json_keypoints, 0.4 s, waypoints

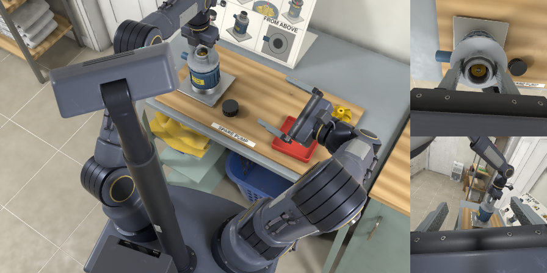R 331 -141 361, 37 92 -7, 85 -31 42, 110. L 600 167 163, 0 0 -100, -23 -97 0, 58. Camera -342 -284 1244, 50 26 -83, 35 -93 -8
{"right": {"points": [286.4, -251.7, 369.9, 276.0, -120.4, 334.3, 386.8, -161.2, 388.7]}, "left": {"points": [599.5, 166.9, 282.9, 590.9, 128.6, 162.9, 608.7, 205.0, 162.9]}}

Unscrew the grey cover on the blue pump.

{"right": {"points": [286.2, -251.0, 370.0, 275.8, -119.7, 334.4, 386.6, -160.5, 388.8]}, "left": {"points": [600.9, 166.7, 282.3, 590.4, 122.8, 162.3, 611.4, 210.8, 162.3]}}
